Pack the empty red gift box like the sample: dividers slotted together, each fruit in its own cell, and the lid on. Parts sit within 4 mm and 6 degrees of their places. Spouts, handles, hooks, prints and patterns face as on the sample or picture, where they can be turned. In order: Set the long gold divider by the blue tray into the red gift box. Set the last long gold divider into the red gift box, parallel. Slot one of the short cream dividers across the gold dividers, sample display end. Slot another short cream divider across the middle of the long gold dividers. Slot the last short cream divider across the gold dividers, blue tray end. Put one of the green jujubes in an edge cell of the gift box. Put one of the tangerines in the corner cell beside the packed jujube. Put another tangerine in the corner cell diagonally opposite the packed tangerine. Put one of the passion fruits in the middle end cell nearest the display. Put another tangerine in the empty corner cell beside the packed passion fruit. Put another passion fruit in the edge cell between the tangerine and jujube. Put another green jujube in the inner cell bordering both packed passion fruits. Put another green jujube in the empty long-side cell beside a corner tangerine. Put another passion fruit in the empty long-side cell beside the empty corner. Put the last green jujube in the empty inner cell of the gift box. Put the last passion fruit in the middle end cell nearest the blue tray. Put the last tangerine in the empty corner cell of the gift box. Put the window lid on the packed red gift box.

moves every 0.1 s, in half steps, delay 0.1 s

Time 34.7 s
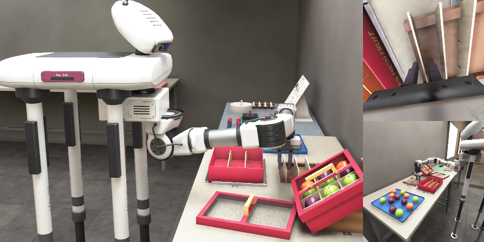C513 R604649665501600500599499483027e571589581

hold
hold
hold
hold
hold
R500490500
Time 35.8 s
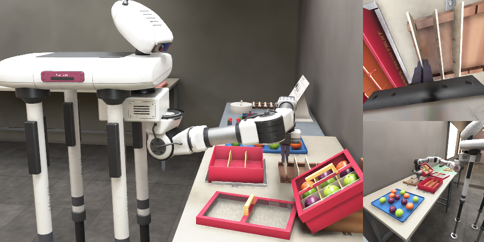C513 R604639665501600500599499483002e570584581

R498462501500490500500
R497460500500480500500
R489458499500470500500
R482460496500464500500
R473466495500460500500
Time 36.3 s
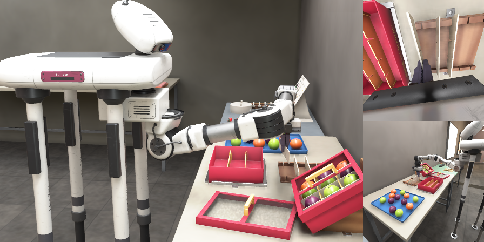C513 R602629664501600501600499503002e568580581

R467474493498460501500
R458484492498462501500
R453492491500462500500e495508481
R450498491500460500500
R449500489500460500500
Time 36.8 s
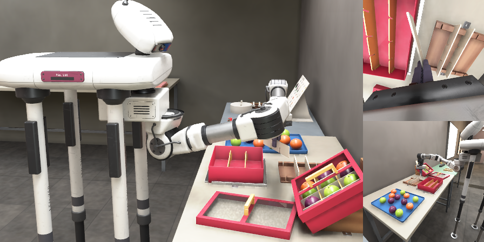C513 R592625663501600500593499537002e567580577

R449500489498462501500
R447500491498462501500
R447500491498462501500
R446500489501462502500
R446500489501462502500
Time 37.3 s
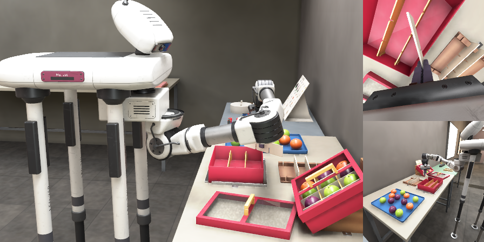C513 R578625660501600500575499566002e565582572

R447500491500460500500
R449500489498460501500
R449500489498462501500e493494488
R447500488498462501500e486478485
R447500491500462500500e487480487
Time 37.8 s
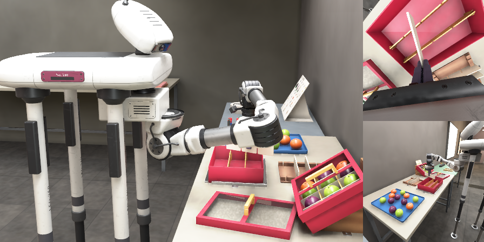C513 R565625658501600500548500588002e563581569

R450504491501462502500
R455510492501462502500
R468520495498466501500
R482528496498472501500
R493528498500484500500
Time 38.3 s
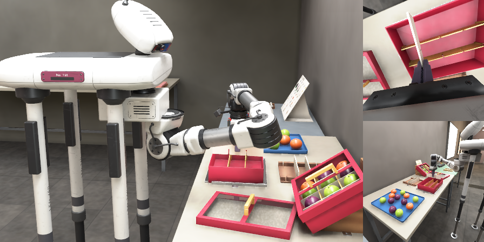C513 R555628656501600500519500598002e564584568

R497524500
hold
R500504500500500500500
R500500500
hold
hold
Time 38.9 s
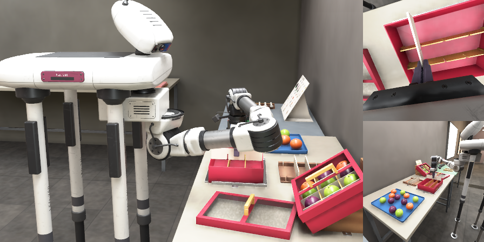C513 R555631656501600500516500599002e564586568

R500502500
R502504499
R503508498
R502512499
R500512500
R500512500
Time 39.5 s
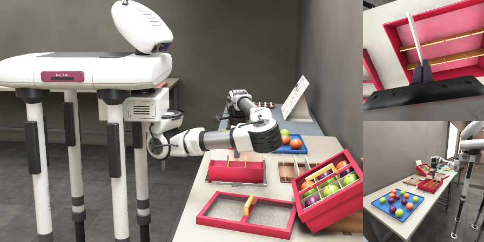C513 R555633656501600500516500599002e564587567

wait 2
R500500500
hold
R500502500
R500508500
R500518500
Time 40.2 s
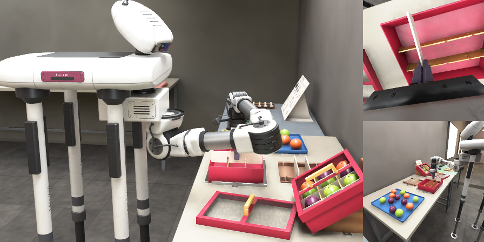C513 R555635656501600500516500599002e564588567

R500526500
R500530500
R499530498
R499532498
R500534500
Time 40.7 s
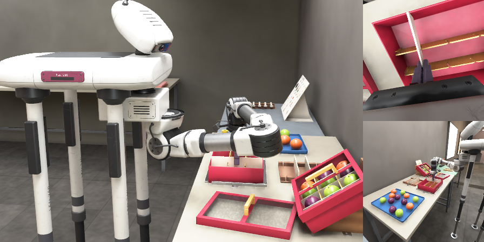C513 R555641656501600500516500599002e564591566

R500536500
R500534500
R500530500
R499518498
hold
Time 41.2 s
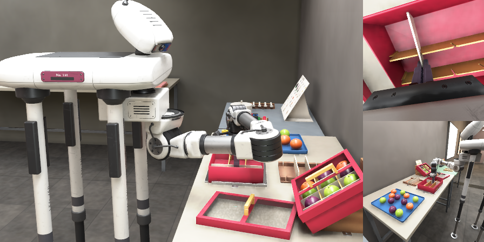C513 R555649656501600500517500599002e565595566

hold
R500502500500500500528
hold
hold
hold
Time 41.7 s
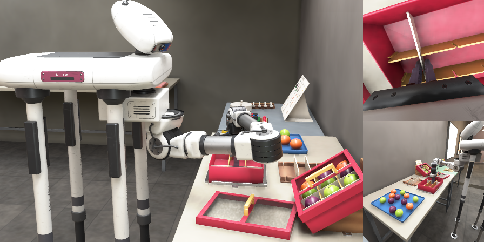C513 R555650656501600500517500599025e565595566

R500500500
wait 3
R500490500
R500478500
R500460500
R500446500
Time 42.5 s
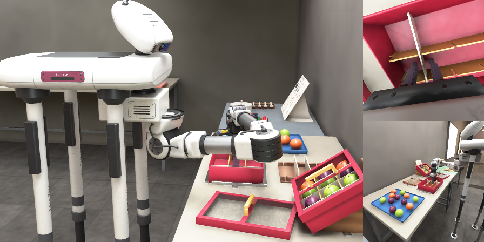C513 R555647656501600500517500599030e564593566

R501446502
R503454500
R504460499500510500500
R508460501500520500500
R521464504500530500500
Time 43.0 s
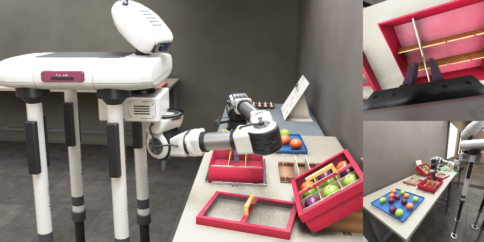C513 R556634656501600500521499598030e563586567

R535472506500536500497
R549486507500540500500
R559494507500540500500
R562500507500538500500
R562500507500538500500
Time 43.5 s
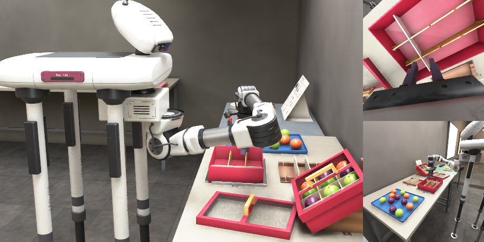C513 R567629657500600500551500586027e563582568

R560500509499540498500
R561500510499540498500
R563500509500538497500
R563500509502538499500
R562500507500538500500
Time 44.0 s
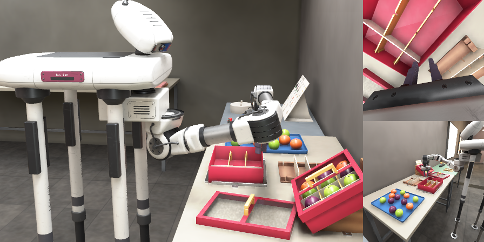C513 R582629659501600500577500564027e564580572

R560500509500540500500
R560500509499540498500
R562500507500540497500
R562500507502538499500
R562500507502538499500
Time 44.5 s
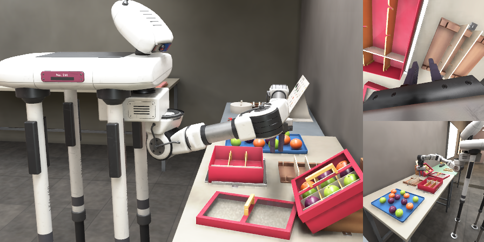C513 R598629661500600500594500533027e567579578

R562500507500538500500
R560502509499540498500
R553512509499540498500
R543520507502538499500
R528530503502532499500
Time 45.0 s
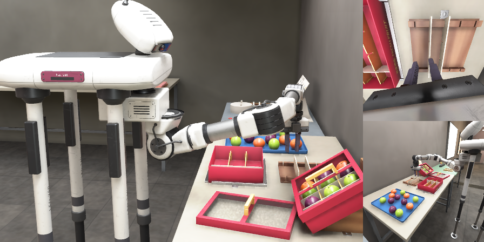C513 R613631663500600499600500499027e569579585

R516534500502526499500
R506530501
R501520502500506500500
hold
hold
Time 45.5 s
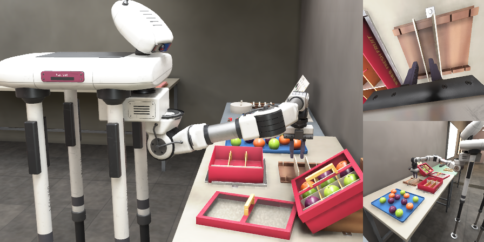C513 R616637663500600500599500483027e570582585

hold
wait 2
R500510497
R500522497
R500540497
R500548500
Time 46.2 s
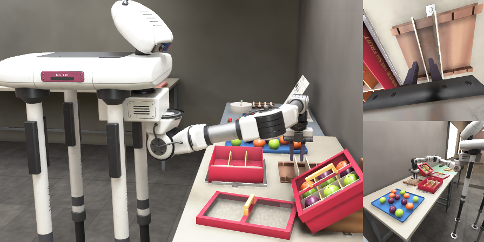C513 R616642663500600500599500483027e571583585

R500544500
R500530500500498500500
R500516500
hold
hold
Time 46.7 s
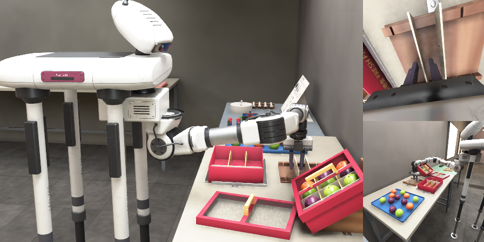C513 R616648663500600500599500484027e571587584

R500498500500500500473
hold
hold
hold
hold
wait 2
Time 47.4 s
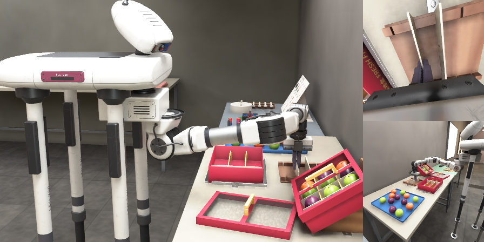C513 R616648663500600500599500484002e571587584

hold
R500492500
R500480500
R500462500
R500448500
R500448500
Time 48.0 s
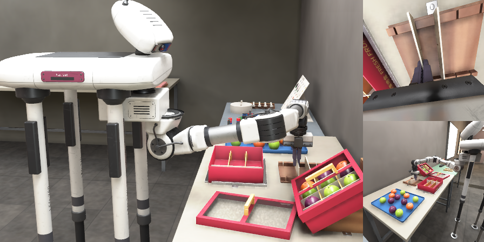C513 R616642663500600500599500484002e571583585

R500456500
R498460501500492500500
R496458501500480500500
R487456503500470500500
R477458503500464500500
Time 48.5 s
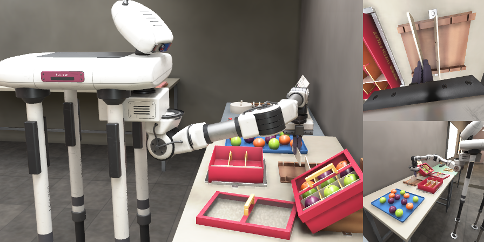C513 R614630663500600500600500496002e569579585

R465466504500462500500
R458474505500462500500
R449486509500460500500
R445494510498460501500
R441500508498460501500
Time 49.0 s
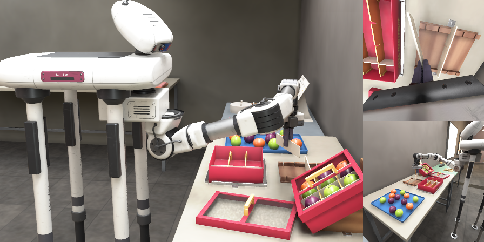C513 R603624665501600500595499530002e568576583

R439500510500462500500
R439500510500462500500
R439500510500462500500
R439500510498460501500
R439500510500460503500
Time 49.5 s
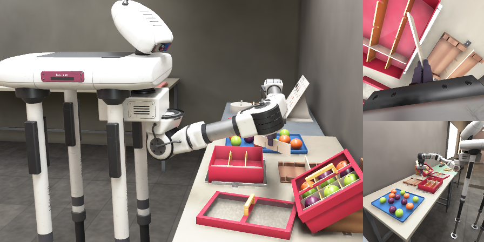C513 R588624668501600500579499561002e567577580

R439500510500462503500
R439500507500462500500
R438500508500460500500
R439500510500460500500
R439500510500462503500
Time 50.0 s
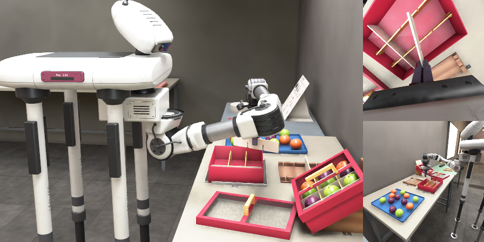C513 R572624670501600500553499584002e568578581

R441502508498462501500
R442504510500462500500
R446508509500462500500
R462518507501466502500
R480528503501472502500
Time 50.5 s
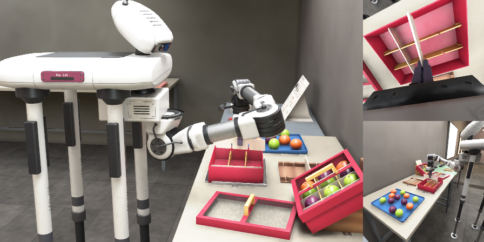C513 R559626673501600500523500597002e569580584

R493530501500484500500
R497524500
R500514500
hold
R500500500
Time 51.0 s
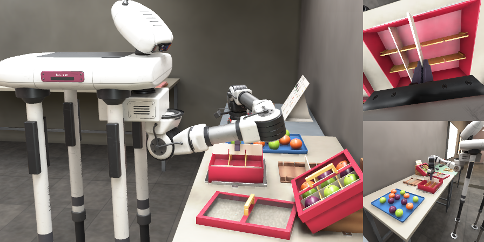C513 R558631673501600500516500599002e570583584

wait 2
R500502500
R502504499
R502506499500502500500
R500510500
R500512500
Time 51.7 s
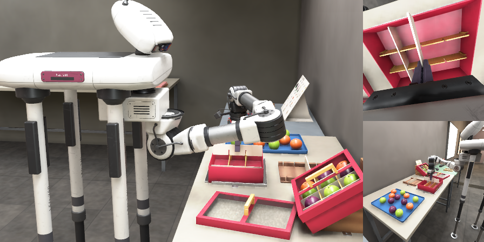C513 R558632673501600500517500599002e570584584

R500512500
R500508500
hold
hold
hold
R500508500
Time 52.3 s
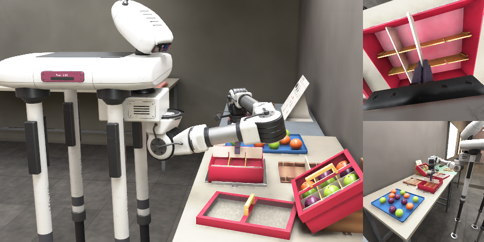C513 R558634673501600500517500599002e571584584

R500520500
R499528498
R499530498
R500530500
R500532500e504522499
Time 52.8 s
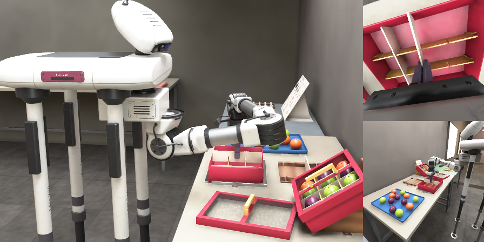C513 R558640673501600500517499599002e571587584

R500536500
R500536500
R500534500
R500530500
R499518498
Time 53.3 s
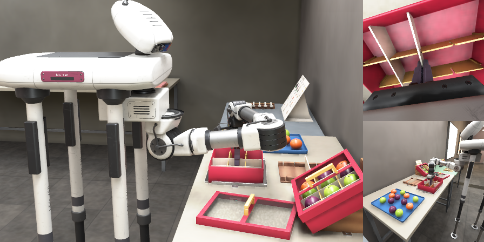C513 R558648673501600500517500599002e572592584

R499508498
hold
hold
R500500500500500500500
hold
hold
hold
R500500500500500500528
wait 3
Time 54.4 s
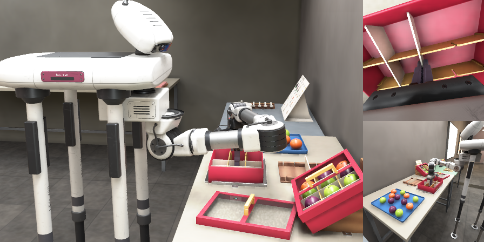C513 R558649673501600501517499598012e572592583

hold
hold
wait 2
R500492500
R500482500
R500464500
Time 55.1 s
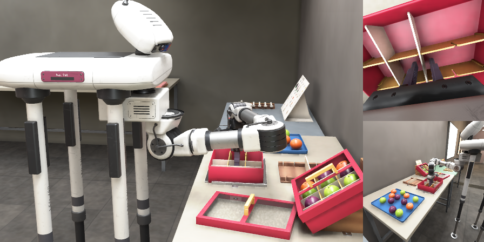C513 R558648673501600501517499599030e572591583

R500450500
R500448500
R502454499
R506458501500510500500
R510458500500520500500
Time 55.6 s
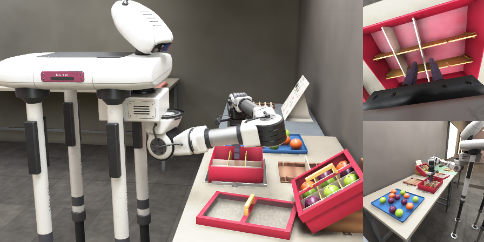C513 R558636673501600501518499598030e571585583

R525466496498530501500
R543472494500536500497
R558486493500538500500
R567494491500538500500
R570500489500540500500
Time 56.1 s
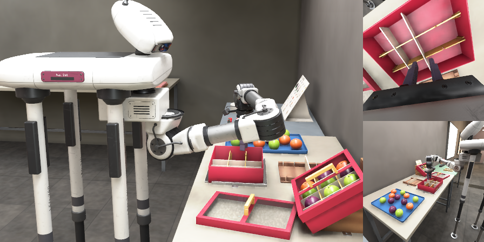C513 R568629671500600500545500589027e569581581

R570500489499540498500
R568500490499540498500
R569500491500538500500
R571500490502538499500
R570502489502540499500
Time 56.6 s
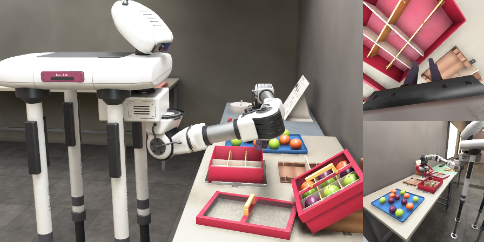C513 R585629668500600500573500569027e568580580

R568500490500540497500
R568500490499538498500
R569500491500538500500
R571500490500540500500
R570500489500540500500
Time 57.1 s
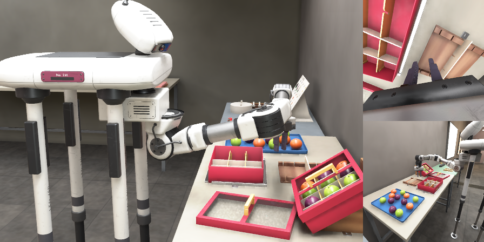C513 R603629665500600500592500540027e569580583

R570498489499538498500
R568500490500538497500
R569502491502538499500
R564510491502540499500
R552520492500538500500
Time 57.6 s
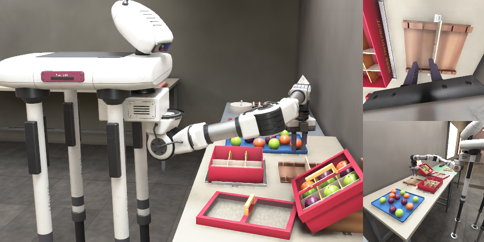C513 R620630662500600501600500506027e571581588

R533530494499532498500
R516536498499524498500
R506530501500514500500
R503520500
R502510499
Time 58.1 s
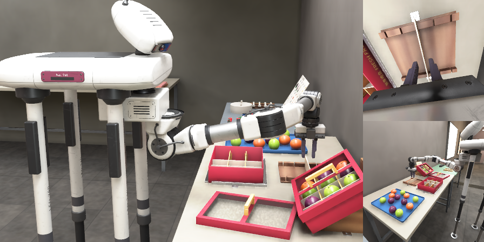C513 R627637661500600500599500484027e572584590

hold
hold
hold
hold
R500508500
R499520498
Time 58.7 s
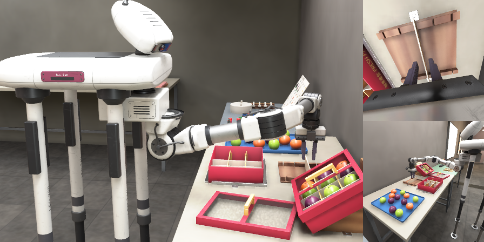C513 R627638661500600500599500484027e572584589

R499538498
R500548500
R498544501
R500530500
R500516500
